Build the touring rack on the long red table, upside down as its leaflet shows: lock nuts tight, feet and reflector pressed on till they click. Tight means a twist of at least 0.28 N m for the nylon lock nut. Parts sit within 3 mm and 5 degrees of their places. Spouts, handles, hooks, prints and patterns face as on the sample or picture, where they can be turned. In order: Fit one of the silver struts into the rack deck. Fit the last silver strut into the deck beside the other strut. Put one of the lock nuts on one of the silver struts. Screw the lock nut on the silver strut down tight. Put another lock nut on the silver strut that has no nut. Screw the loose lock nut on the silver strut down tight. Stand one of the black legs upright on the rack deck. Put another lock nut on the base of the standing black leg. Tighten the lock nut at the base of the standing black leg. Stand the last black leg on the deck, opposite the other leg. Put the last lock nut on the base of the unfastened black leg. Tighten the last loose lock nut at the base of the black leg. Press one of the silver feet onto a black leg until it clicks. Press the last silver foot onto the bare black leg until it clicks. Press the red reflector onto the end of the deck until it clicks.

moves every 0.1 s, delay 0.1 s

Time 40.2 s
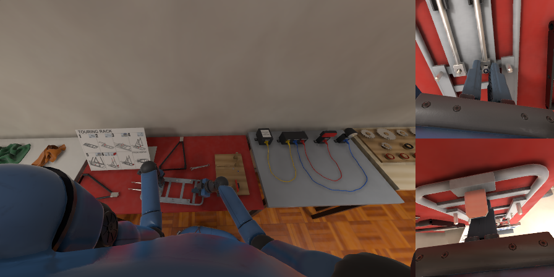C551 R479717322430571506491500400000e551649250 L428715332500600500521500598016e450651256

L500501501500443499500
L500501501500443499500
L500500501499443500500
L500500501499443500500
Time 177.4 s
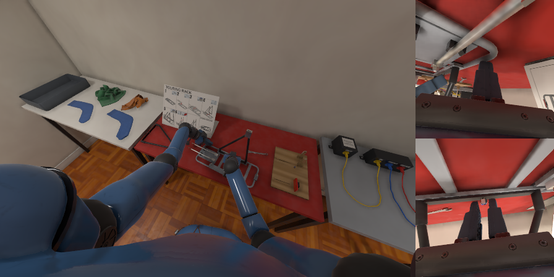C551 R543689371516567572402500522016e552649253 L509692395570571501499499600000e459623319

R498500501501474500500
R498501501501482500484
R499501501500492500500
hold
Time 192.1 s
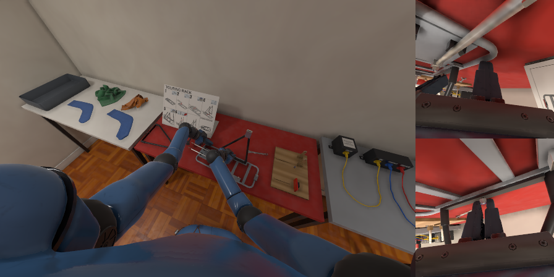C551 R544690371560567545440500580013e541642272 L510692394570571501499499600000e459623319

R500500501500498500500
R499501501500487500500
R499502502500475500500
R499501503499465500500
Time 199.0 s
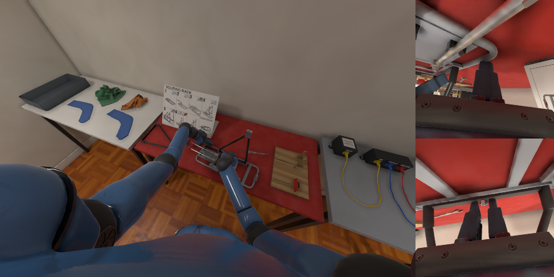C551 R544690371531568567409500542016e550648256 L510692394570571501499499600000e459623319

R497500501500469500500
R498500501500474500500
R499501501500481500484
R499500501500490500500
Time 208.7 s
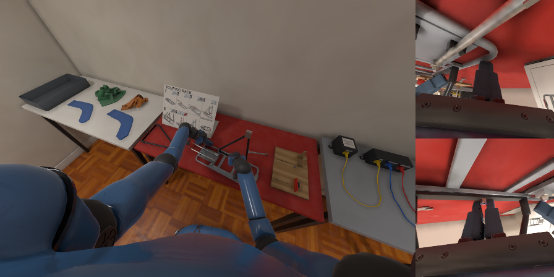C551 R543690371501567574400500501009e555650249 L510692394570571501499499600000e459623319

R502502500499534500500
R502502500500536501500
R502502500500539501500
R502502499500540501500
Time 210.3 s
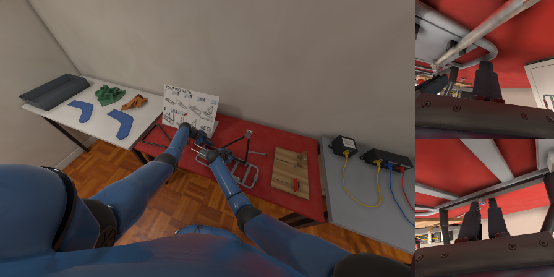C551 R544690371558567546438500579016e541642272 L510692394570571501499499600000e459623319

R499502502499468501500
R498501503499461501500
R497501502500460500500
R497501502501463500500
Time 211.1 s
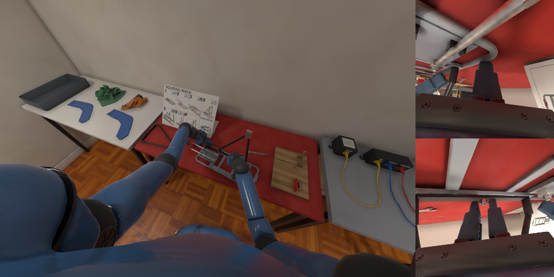C551 R542690371496567574400500495016e555650249 L510692394570571501499499600000e459623319

R499501501
hold
R500502501499503500500
R501502500499514500500
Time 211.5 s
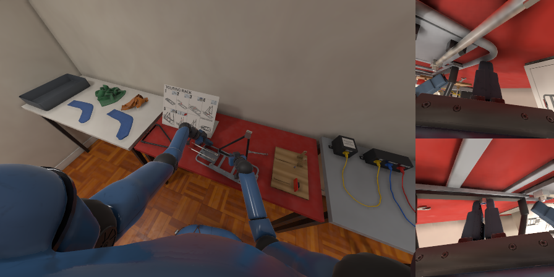C551 R542690371492567574401500490009e556650249 L510692395570571501499499600000e459623319

R502502500499525500500
R502502500499532500500
R502502500499535500500
R502502500499538500500
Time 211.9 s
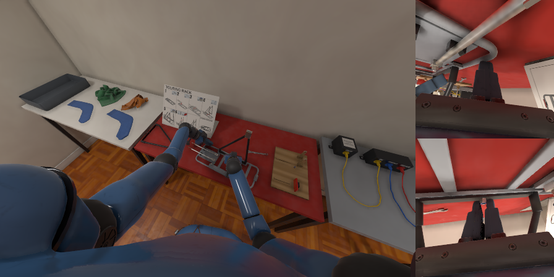C551 R543690371520567571404500527009e553649251 L510692394570571501499499600000e459623319

R502502499500541500500
R502502499500537500500
R501501499500528500510
R500501500500517501507
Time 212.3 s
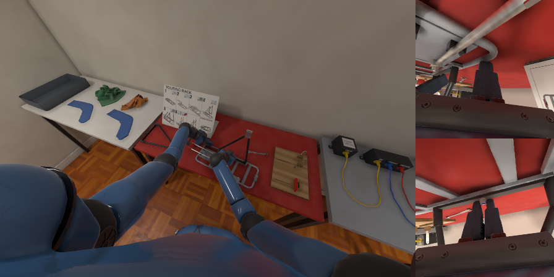C551 R544690371555567550432500573009e545644266 L510692394570571501499499600000e459623319

R500501500500507501500
hold
hold
R499501502500491500500
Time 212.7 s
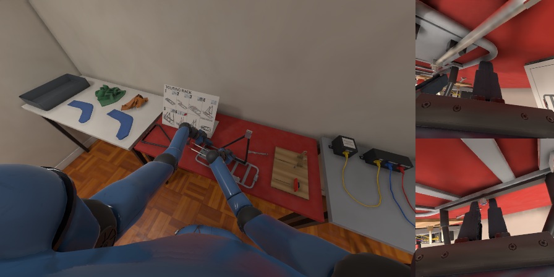C551 R544690370559567545440500580016e541642272 L510692394570571501499499600000e459623319

R498501503500478500500
R499501503499467500500
R499501502499461500500
R497501502500461500500
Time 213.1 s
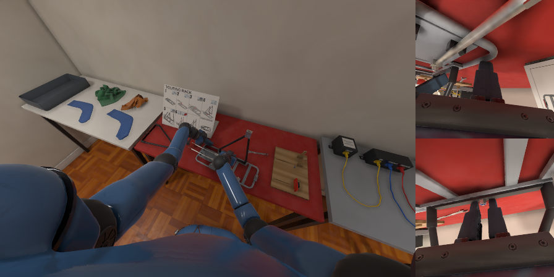C551 R544690371539568562415500553016e547646262 L510692394570571501499499600000e459623319

R497501502501464500500
R497501502501467500500
R498500501500472500500
R498500501500478500484
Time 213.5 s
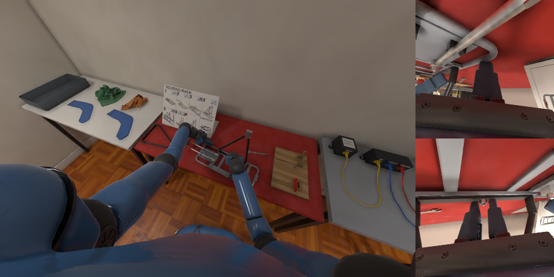C551 R543690371502567574400500503016e554650250 L510692394570571501499499600000e459623319

R498500501500488500500
R499501501
hold
hold
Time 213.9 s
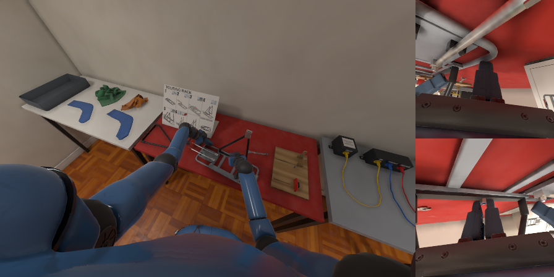C551 R542690371491567574401500488009e556650249 L510692394570571501499499600000e459623319

hold
R500502501500502500500
R501502501499513500500
R502502501499526500500
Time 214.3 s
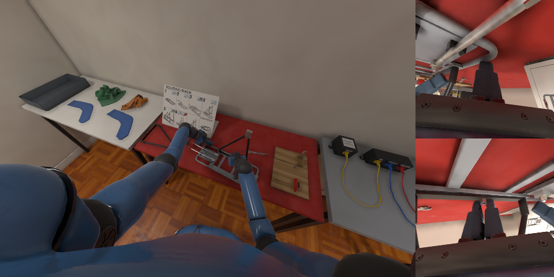C551 R542690371494567574400500492009e556650249 L510692395570571501499499600000e459623319

R502502501499533500500
R502502500500535500500
R502502500500538500500
R503502500500541501500
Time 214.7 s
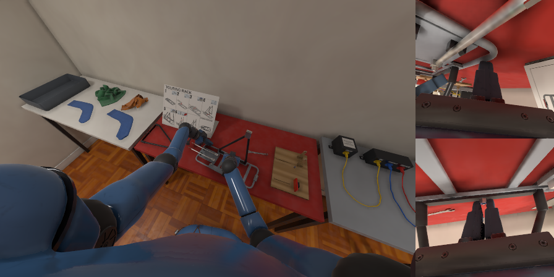C551 R543690371530567568408501540009e552649254 L510692394570571501499499600000e459623319

R502502499500537501500
R501501500500528500500
R500501500500517500500
hold
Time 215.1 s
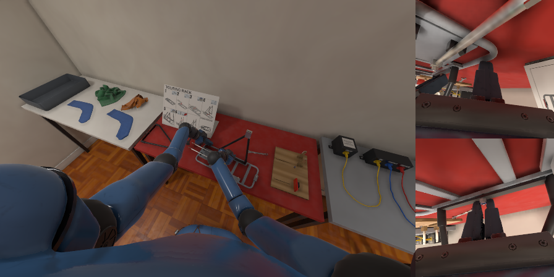C551 R544690370558567546438500578009e543643270 L510692394570571501499499600000e459623319

hold
R500501501500500500510
R500501501500500500507
hold
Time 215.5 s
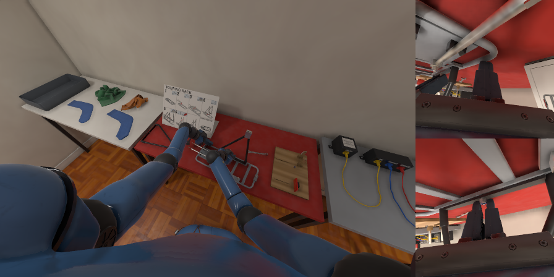C551 R544690370559567545440500580009e541642271 L510692395570571501499499600000e459623319

hold
hold
hold
hold
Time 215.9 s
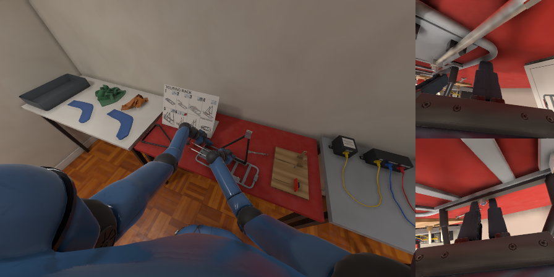C551 R544690370559567545440500580016e542642271 L510692394570571501499499600000e459623319

R499501501500491500500
R498501502499479500500
R499501502499468501500
R499501503500461501500
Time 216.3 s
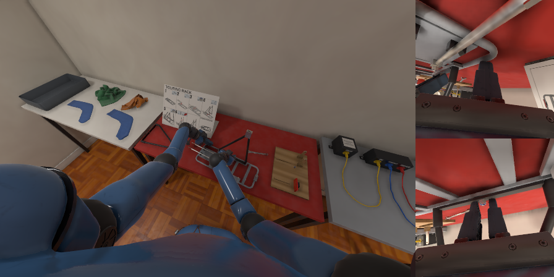C552 R544690371544568559420500560016e547646262 L510692394570571501499499600000e459623319

R498501502501460500500
R497501502500464500500
R497501502500467500500
R497501502501472499500
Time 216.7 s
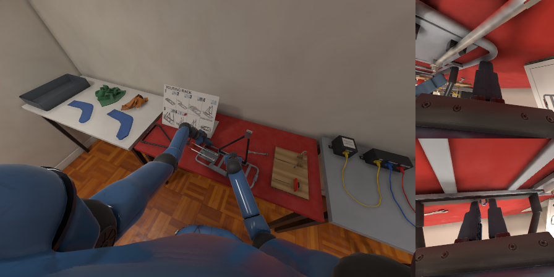C551 R543690371510568573401499514016e553649252 L510692395570571501499499600000e459623319

R498500501501478499484
R499500501500488500500
hold
hold
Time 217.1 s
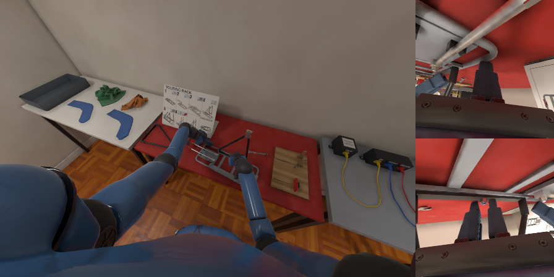C551 R542690371491567574401500488016e556650249 L510692394570571501499499600000e459623319

hold
hold
R500501501499503500500
R501502501499514500500
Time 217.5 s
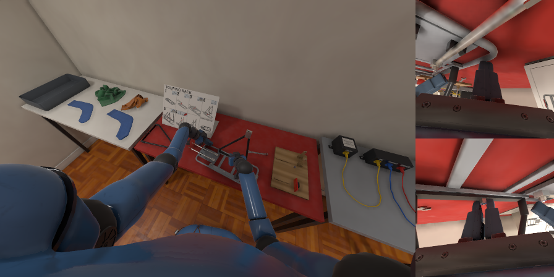C551 R542690371491567574401500489009e556650249 L510692394570571501499499600000e459623319

R502502500499525500500
R502502500500532500500
R502502500500535500500
R502502500499538500500
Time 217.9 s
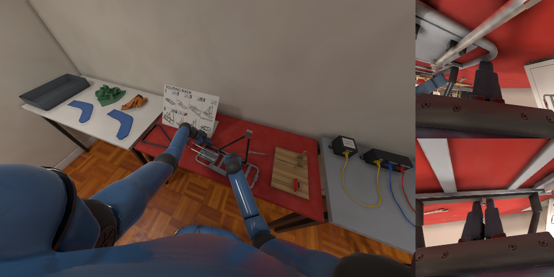C551 R543690371520567572404500527009e553649251 L510692394570571501499499600000e459623319

R502502499499541501500
R502501499500536501500
R501501499500528500510
R500501500500517500507
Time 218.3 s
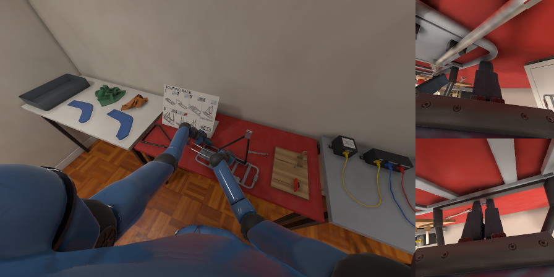C552 R544690370554567550432500573009e545645266 L510692394570571501499499600000e459623319

hold
hold
hold
R500500501500491500500
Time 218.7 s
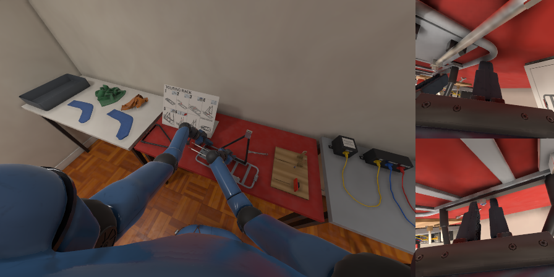C551 R544690370559567545440500580017e541642272 L510692394570571501499499600000e459623319

R499501502500479500500
R499502502500468501500
R498501503500461501500
R498501502500461500500
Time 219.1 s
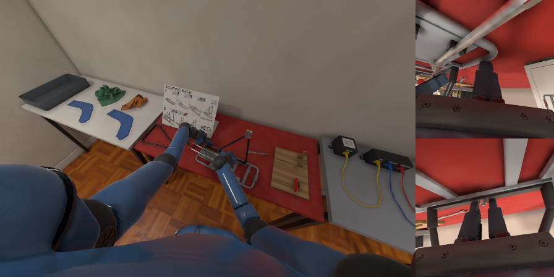C551 R544690371539568563415500553016e547646262 L510692394570571501499499600000e459623319

R497501502500464500500
R497501502500467500500
R498501502501472499500
R499501501501478499484
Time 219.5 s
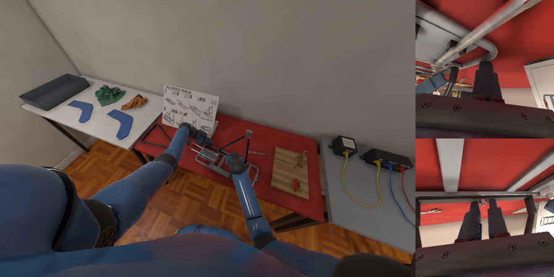C551 R543690371502567574400500503016e554650250 L510692394570571501499499600000e459623319

R499500501500488500500
hold
R499501501500499500500
hold
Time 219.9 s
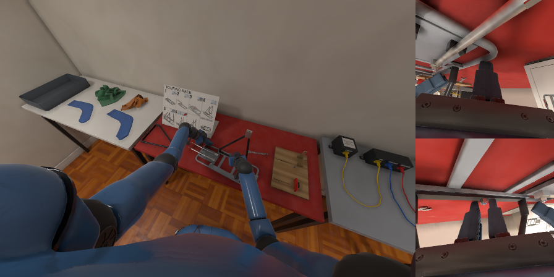C551 R542690371491567574401500488009e556650249 L510692394570571501499499600000e459623319

hold
R500501501499503500500
R501502501499514500500
R502502500499525500500
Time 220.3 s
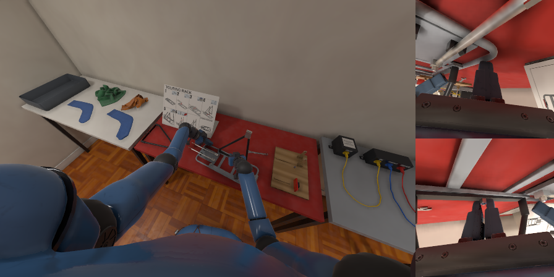C551 R542690371498567574400500497009e555650249 L510692395570571501499499600000e459623319

R502502500499532500500
R502502500499535500500
R502502500500538500500
R502502499500541501500
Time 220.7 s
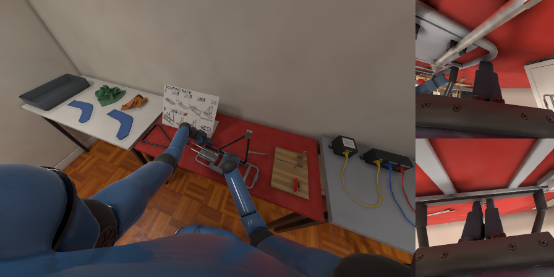C551 R543690371530567568408501540009e552649254 L510692394570571501499499600000e459623319

R502501499500537501500
R501501499500528500500
R500501500500517500500
R500501500500507501500
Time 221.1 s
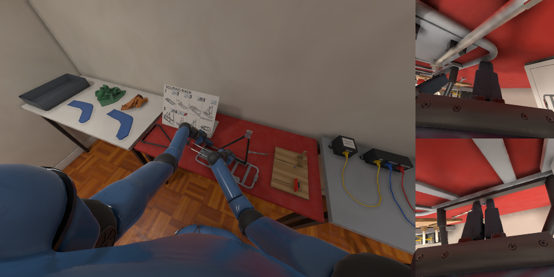C552 R544690370559567546439500579009e542642271 L510692394570571501499499600000e459623319

hold
hold
R499501501500501500510
R499501501500501500507
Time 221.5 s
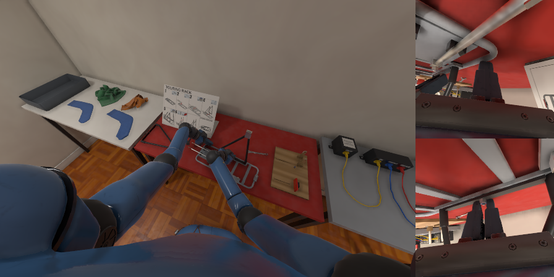C551 R544690370559567545440500580009e542642271 L510692394570571501499499600000e459623319

hold
hold
hold
R500500501
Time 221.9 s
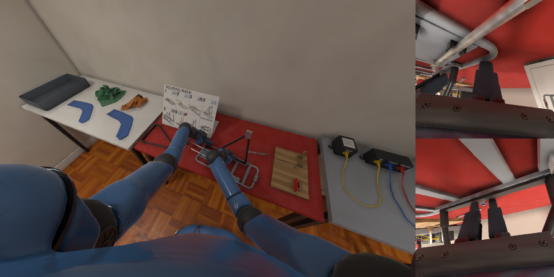C551 R544690370560567545440500580016e541642272 L510692394570571501499499600000e459623319

hold
R500501501499492500500
R499501502499479500500
R499501502500468500500
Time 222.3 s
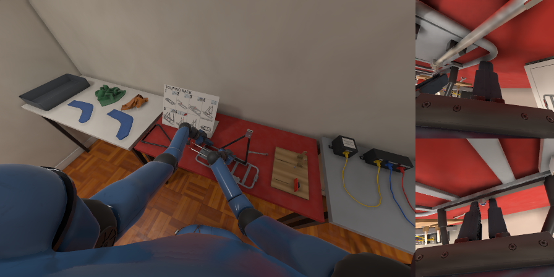C552 R544690370555567549433500574016e542643270 L510692394570571501499499600000e459623319

R498502502500461500500
R497502502500460500500
R497501502500464500500
R498501502500467500500
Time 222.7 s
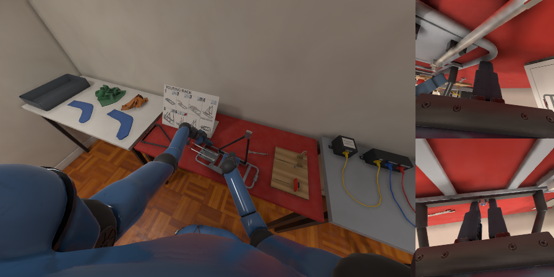C551 R543690371520567571404500527016e551649254 L510692395570571501499499600000e459623319

R498501502500471500500
R498501501500477500484
R499501501500487500500
hold
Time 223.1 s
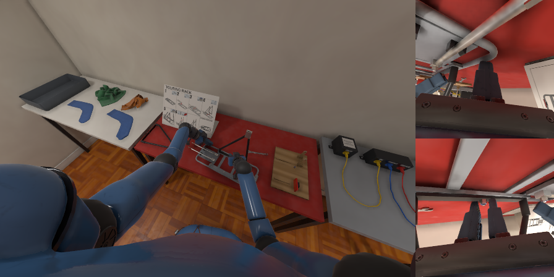C551 R542690371492567574401500489016e555650249 L510692394570571501499499600000e459623319

R499501501
hold
hold
R500501501500502500500
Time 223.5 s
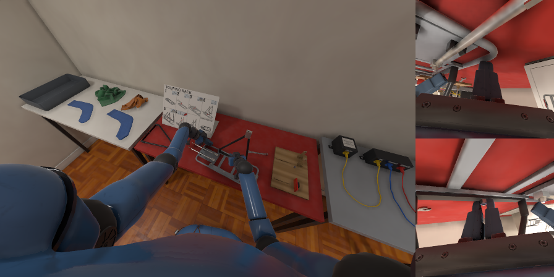C551 R542690371491567574401500488009e556650249 L510692394570571501499499600000e459623319

R501501501500513500500
R502501501499525500500
R502502501499531500500
R502501500500534500500
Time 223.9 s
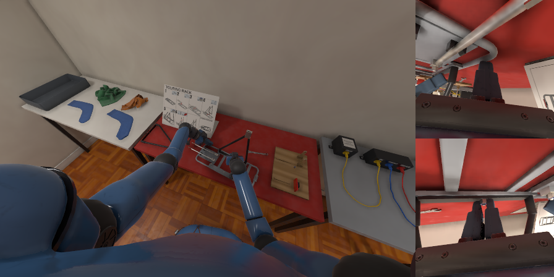C551 R543690371510567573401500513009e554650250 L510692394570571501499499600000e459623319

R502502500500538500500
R503502500500541500500
R502501499500537500500
R501501499500529500510
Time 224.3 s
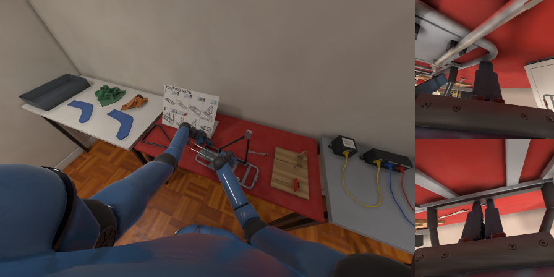C551 R544690371548567557424500565009e547646262 L510692395570571501499499600000e459623319

R501500500500518500507
hold
R500500501500502501500
hold
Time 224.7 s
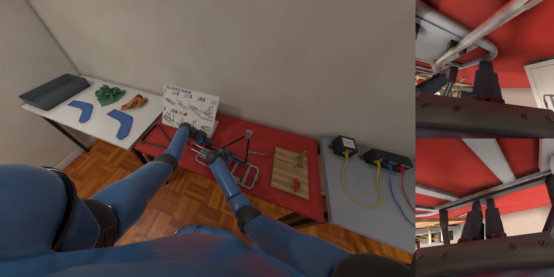C551 R544690370559567545440500580016e542642271 L510692394570571501499499600000e459623319

hold
hold
R499501501499492500500
R499501502499480500500
